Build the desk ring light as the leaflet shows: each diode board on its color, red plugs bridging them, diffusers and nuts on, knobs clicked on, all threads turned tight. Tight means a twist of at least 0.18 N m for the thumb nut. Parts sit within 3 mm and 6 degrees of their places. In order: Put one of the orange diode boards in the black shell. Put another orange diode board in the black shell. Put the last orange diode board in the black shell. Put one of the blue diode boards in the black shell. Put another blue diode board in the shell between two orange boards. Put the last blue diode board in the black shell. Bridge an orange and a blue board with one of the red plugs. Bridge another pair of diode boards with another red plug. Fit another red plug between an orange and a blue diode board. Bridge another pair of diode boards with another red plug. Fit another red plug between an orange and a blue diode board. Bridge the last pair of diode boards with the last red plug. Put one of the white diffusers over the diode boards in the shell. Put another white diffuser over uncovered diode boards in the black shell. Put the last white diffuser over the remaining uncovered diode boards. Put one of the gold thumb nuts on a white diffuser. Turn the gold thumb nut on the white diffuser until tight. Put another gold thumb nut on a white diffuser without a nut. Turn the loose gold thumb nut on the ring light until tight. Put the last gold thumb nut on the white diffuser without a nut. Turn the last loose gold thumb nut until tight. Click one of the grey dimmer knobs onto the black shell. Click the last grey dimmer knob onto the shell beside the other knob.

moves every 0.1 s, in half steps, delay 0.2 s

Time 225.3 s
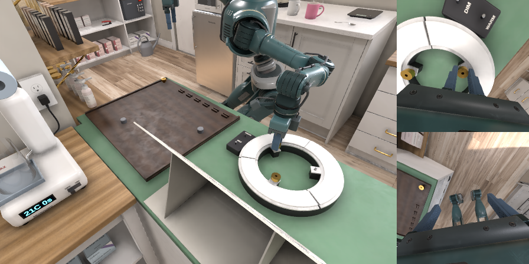C541 R463580564500600500512500599110e498537630 L556625380499600501571500570024e601590436

L502500499497620499500
L501500497497610499500e504494502
L501500497499572498500
hold
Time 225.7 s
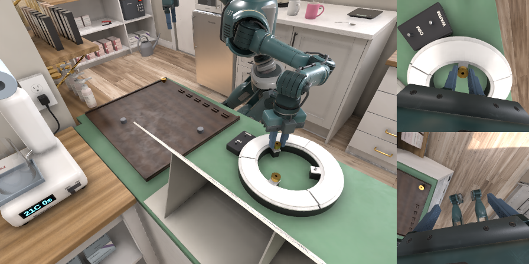C541 R463580564500600500512500599110e498537630 L556625380500600501599500486024e601589437

hold
L499500498498500501500
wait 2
L499500498500500500512
hold
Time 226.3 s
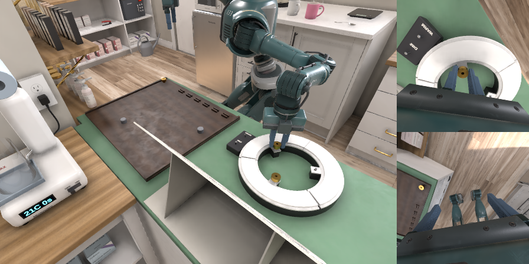C541 R463580564500600500512500599110e498538630 L556625380500600501598500481024e601589436

hold
hold
L500500500500492500500
L500500500500452500500e499510503
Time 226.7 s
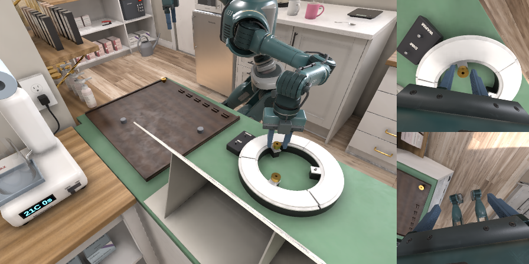C541 R463580564500600500512500599110e498538630 L556625379500600501598500480036e601589436

L500500500500408500500
L500500500500384500500
L500500500500380500500
L498500501500380500500e501502502
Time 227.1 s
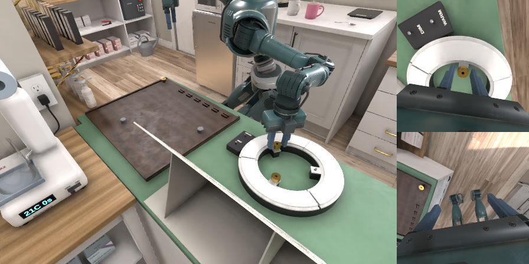C541 R463580564500600500512500599110e498537630 L556625379500600501594500535036e601591436

L500500500501380502500
L500500500501380502500
L500500500500380500500e501500502
L500500500500382500500
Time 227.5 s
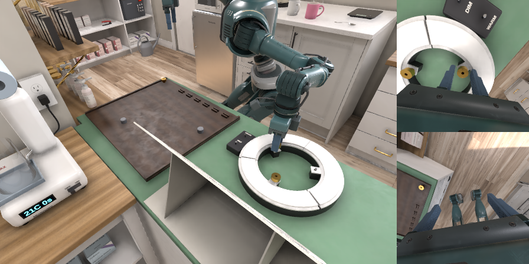C541 R463580564500600500512500599110e498538630 L556625379499600500533500595036e600592436

L500500500500380500500e501500502
L500500500501382502500
L500500500501382502500e500500500
L500500500501382502500
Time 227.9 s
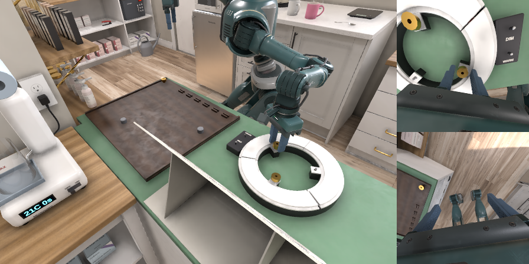C541 R463580564500600500512500599110e498537630 L556625380500600500449500586036e600592436

L500500500500380500500e503494501
L500500500500380500500e503492501
L501498502500380500500e503492501
L500500500501380502500e504494502
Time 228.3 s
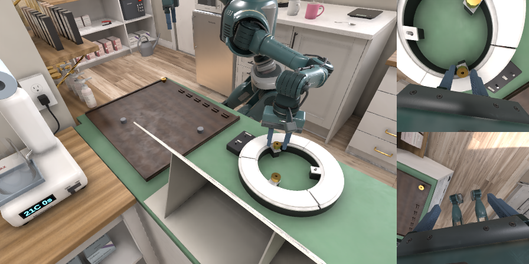C541 R463580564500600500512500599110e498537630 L556625379500600500401501516036e600592436

L500500500501380502500
L500500500501382502500e500500500
L500500500498380501500e503492501
L500500500500380500500
